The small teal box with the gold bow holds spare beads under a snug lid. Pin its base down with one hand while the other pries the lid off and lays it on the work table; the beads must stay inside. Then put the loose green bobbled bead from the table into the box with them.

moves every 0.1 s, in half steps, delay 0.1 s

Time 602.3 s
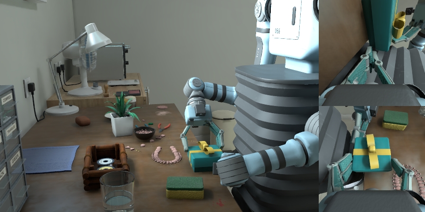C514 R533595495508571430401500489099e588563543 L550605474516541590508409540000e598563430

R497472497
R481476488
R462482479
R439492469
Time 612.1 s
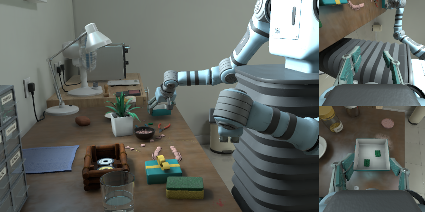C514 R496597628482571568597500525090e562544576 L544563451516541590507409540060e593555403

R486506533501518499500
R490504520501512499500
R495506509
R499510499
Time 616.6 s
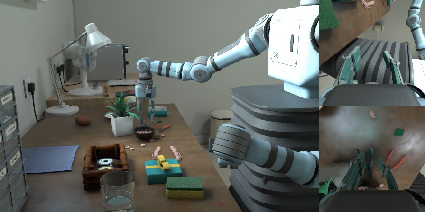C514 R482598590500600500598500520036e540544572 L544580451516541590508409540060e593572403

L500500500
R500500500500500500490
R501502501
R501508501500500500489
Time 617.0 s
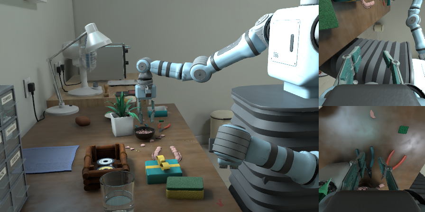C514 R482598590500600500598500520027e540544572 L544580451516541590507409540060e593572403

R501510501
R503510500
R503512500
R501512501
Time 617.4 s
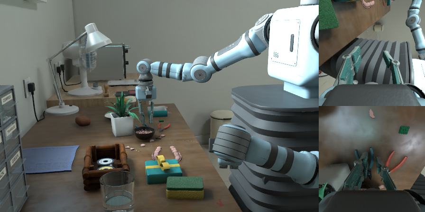C514 R483600590500600500598500520021e540544572 L544580451516541590507409540060e593572403

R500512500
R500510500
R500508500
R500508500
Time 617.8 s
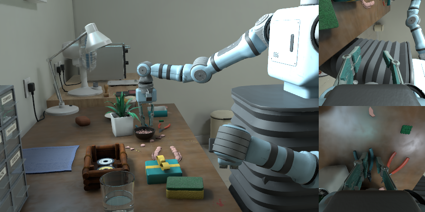C514 R483603590500600500598500520021e540544571 L544580451516541590507409540060e593572403

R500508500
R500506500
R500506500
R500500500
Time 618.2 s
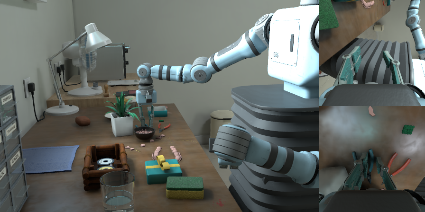C514 R483604590500600500598500520021e540544571 L544580451516541590508409540060e593572403

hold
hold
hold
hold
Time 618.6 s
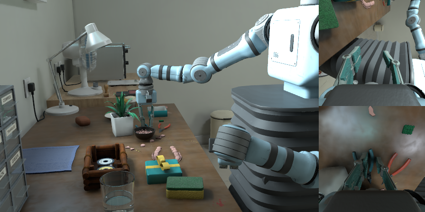C514 R483604590500600500598500520021e540544571 L544580451516541590507409540060e593572403

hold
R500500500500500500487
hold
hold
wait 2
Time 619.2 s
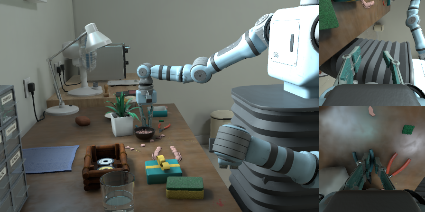C514 R483604590500600500598500520011e540544571 L544580451516541590507409540060e593572403

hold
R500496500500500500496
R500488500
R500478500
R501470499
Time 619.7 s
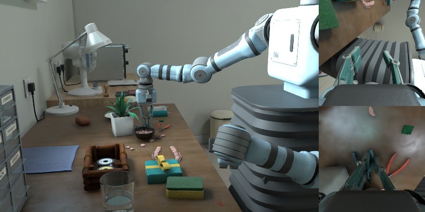C514 R483602590500600500598500520011e540544571 L544580451516541590507409540060e593572403

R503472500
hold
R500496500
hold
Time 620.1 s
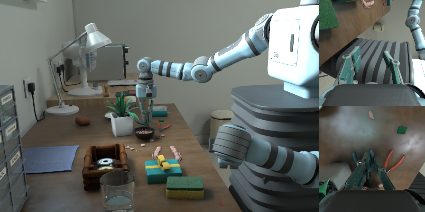C514 R483598590500600500598500520011e540544572 L544580451516541590507409540060e593572403

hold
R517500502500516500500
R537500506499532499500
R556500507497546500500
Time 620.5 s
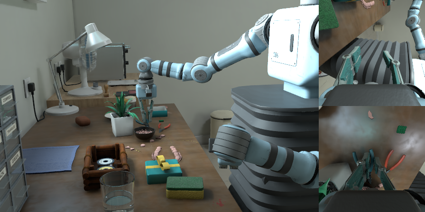C514 R485598590500600501599500512011e544547575 L544580451516541590507409540060e593572403

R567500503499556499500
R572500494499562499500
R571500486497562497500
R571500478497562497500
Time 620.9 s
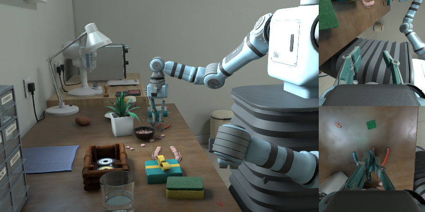C514 R499598590499600501596502471011e560554584 L544580451516541590507409540060e593572403

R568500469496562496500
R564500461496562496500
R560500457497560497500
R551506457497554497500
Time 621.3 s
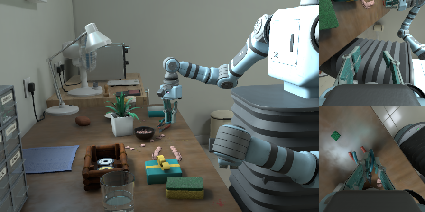C514 R512598583499600501574501432011e572555590 L544580451516541590507409540060e593572403

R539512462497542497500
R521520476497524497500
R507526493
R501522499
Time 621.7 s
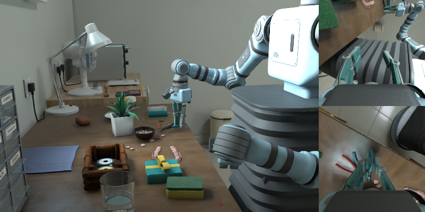C514 R519601577501600500555499416011e576557589 L544580451516541590508409540060e593572403

R500514500501502501510
hold
hold
hold
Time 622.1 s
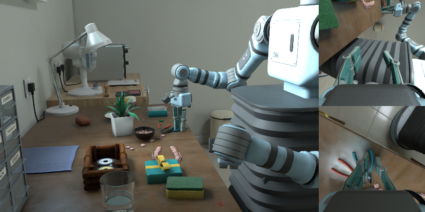C514 R519604577500600500554500416022e577558589 L544580451516541590507409540060e593572403

hold
hold
R500496500 L500494500
R500482500e501480501 L500482500e500482500
R500464500e501462501 L500466500e500464500
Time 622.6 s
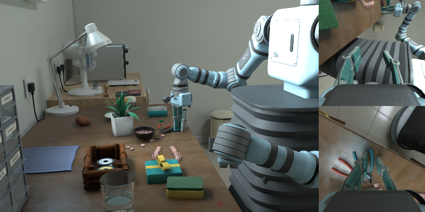C514 R519602577500600500554500416021e577557589 L544579451516541590507409540060e593571403

R500454500e501454501 L500454500e500454500
R501454499e500454503 L503452500e500456500
R501458499e501456501 L501458499e500458500
R500472500e501466499 L500474500e503466503
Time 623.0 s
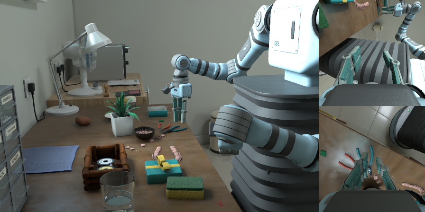C514 R519592577500600500554500416021e577547589 L544569451516541590508409540060e593562403

hold
hold
hold
hold
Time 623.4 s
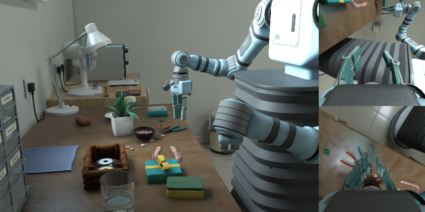C514 R519591577500600500554500416021e577545589 L544568451516541590507409540060e593560403

hold
R496504486500484500497
R493508472499468501493 L500498500
R490514457500454503500
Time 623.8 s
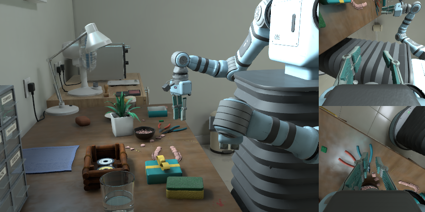C514 R518592574500600500563500422014e576548586 L544567451516541590507409540060e593560403

R488516447501446501496
R488518438501444501500
R489518434501442501500
R492518431500440500500
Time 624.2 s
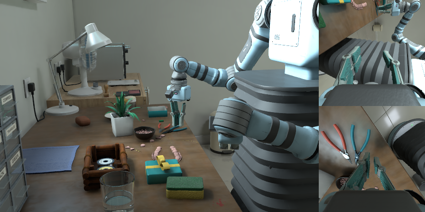C514 R516596561499600500589501454010e573556572 L544567451516541590508409540060e593560403

R492518428500440500490
R493518427500442500500
R494518428500444500500
R498516434499454499500
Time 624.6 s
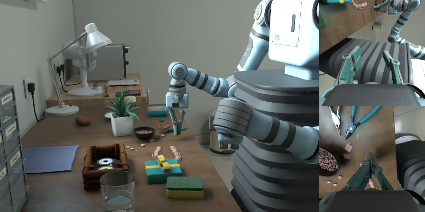C514 R514600546500600500600500496000e571562554 L544567451516541590508409540060e593560403

R500514446499468499500
R501512463500482500500
R502510477
hold
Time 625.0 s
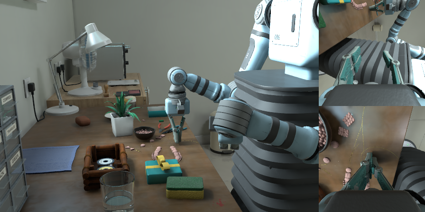C514 R514603537500600500599500512000e571564544 L544567451516541590507409540060e593560403

hold
hold
R500500500
hold
R500504500
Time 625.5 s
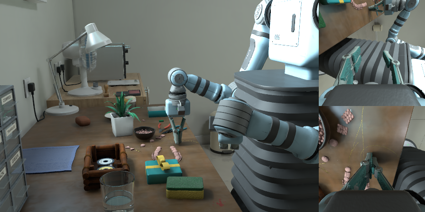C514 R514603537500600500599500512000e571564544 L544567451516541590507409540060e593560403

R500508500
R500508500
R501504501
R500502506
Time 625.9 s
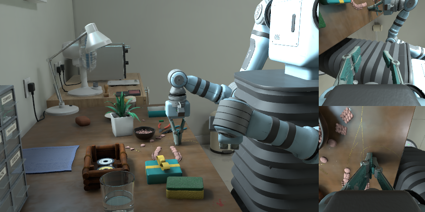C514 R514605537500600500599500512000e572564544 L544567451516541590507409540060e593560403

R499502510
R498502520
R496504529
R495504536
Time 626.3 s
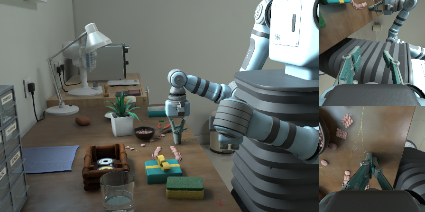C514 R514605540500600500599500512000e571563548 L544567451516540590508409540060e593560403

R495504541
R495504544
R497504546
R500504543
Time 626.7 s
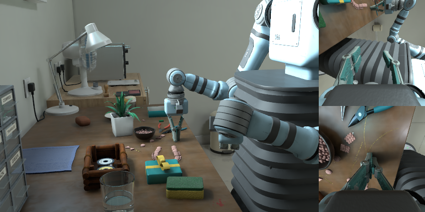C514 R513605549500600500599500512000e571562556 L544567451516540590508409540060e593560403

R502504542
R504504541
R507504541
R509504538
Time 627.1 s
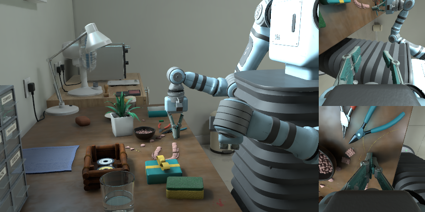C514 R514605557500600500599500512000e572559565 L544567451516540590508409540060e593560403

R510504533
R510504531
R510504528
R507504519
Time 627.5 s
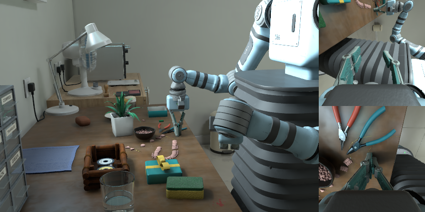C514 R516605564500600500599500512000e575557571 L544567451516540590508409540060e593560403

hold
hold
hold
R500496500
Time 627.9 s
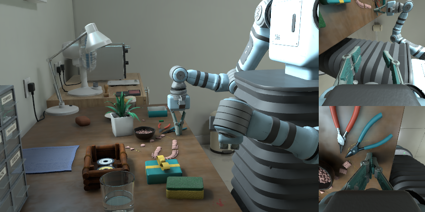C514 R516605565500600500599500512000e575557572 L544567451516541590508409540060e593560403

R500488497500500500510
R496482480497500500508
R492482458496500499518
R488486433493500499500
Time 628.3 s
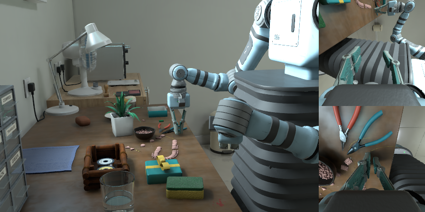C514 R516602561500600498599500512006e574558570 L544567451516541590508409540060e593560403

R487490416491500498523
R485492409491502498500
R484492410490502499508
R484494416492500500500
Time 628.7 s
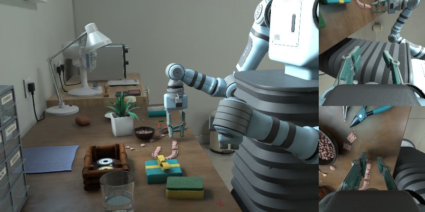C514 R512600542501600492599500511037e568561554 L544567451516541590507409540060e593560403

R489498426494500500503
R492500442
R495502461497500500500
R498502482
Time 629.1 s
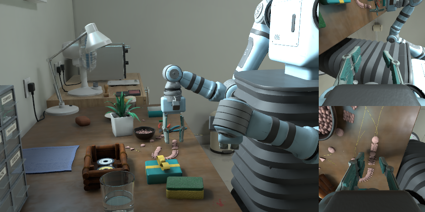C514 R510600529502599490599500511040e566562542 L544567451516541590508409540060e593560403

R500500494
hold
hold
R500504500500500500497
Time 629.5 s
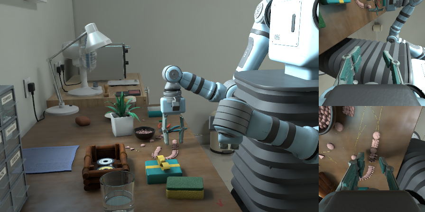C514 R510600528501599489599500511040e566562541 L544567451516541590507409540060e593560403

R501508499
R504512498500500500495
R504512498500500500495
R501510499
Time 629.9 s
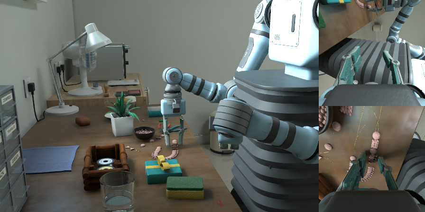C514 R511602528502599489599500511032e567562541 L544567451516541590507409540060e593560403

R500508500
hold
hold
R500500500500500500486
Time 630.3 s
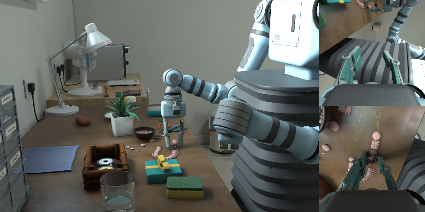C514 R511603528502599489599500511032e567562541 L544567451516541590507409540060e593560403

hold
hold
hold
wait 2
R500500500500500500492
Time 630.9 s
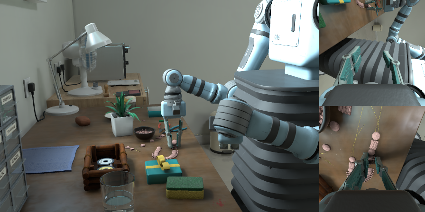C514 R511603528502599489599500511018e567562541 L544567451516541590508409540060e593560403

hold
hold
hold
hold
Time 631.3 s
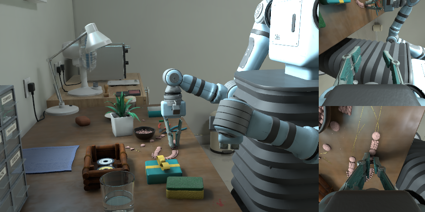C514 R511603528502599490599500511010e567562541 L544567451516541590508409540060e593560403

hold
R501502496
R501502493500500500503
R501502487
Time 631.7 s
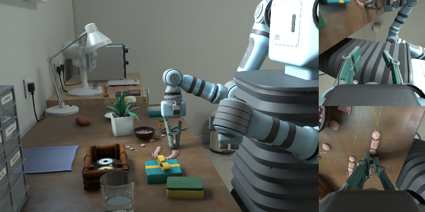C514 R511603527502599490599500511013e567562540 L544567451516541590508409540060e593560403

R499502480
R500500476
R500500476
R500500476
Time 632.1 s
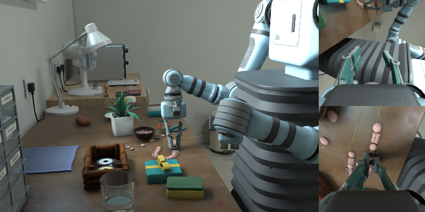C514 R511603523502599490599500511013e567562535 L544567451516541590508409540060e593560403

R500500476
R500500476
R500500476
R499500477
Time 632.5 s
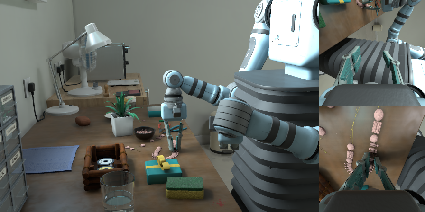C514 R511603518502599490599499511013e567562530 L544567451516541590507409540060e593560403

R499500477
R500500479
R500502482
R499502489
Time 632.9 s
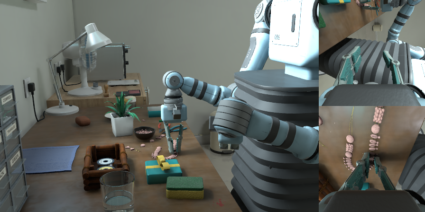C514 R511603513502599490599499511013e567561526 L544567451516541590508409540060e593560403

hold
hold
hold
hold
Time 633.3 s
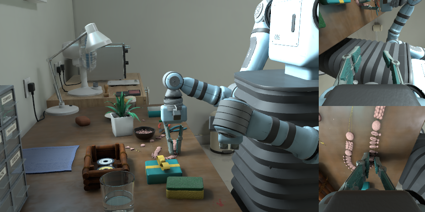C514 R511603513502599490599500511013e568561526 L544567451516541590507409540060e593560403

R500494500500500500506
R500490503500500500511
R500490518501504501500
R501492535504508501503
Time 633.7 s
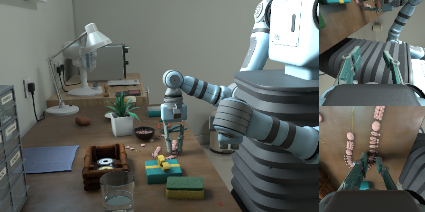C514 R511601514501599490599500510024e567561527 L544567451516541590507409540060e593560403

R503496551506510500500
R502498561508512500503
R501500562508512500500
R501500562508512500503
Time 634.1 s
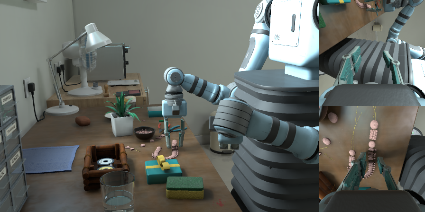C514 R511601526500600495600500502031e568562536 L544567451516541590507409540060e593560403

R501502559507512501500
R500502554507510501500
R502504534506506500500
R501508517
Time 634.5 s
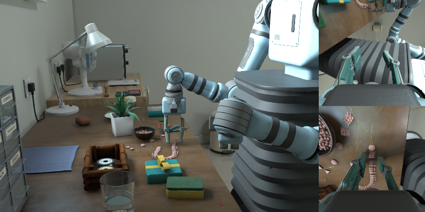C514 R511601537500600499600500495034e568563544 L544567451516541590507409540060e593560403

hold
R500502500500500500497
hold
hold
